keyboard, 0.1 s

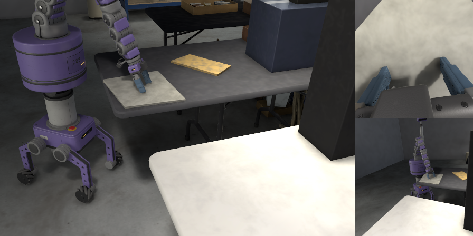R -144 753 1531, 37 93 -7, -19 0 -98, 94. Base. Camera 780, 1 52 85, 100 -2 0

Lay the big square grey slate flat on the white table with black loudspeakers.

> a8 s3
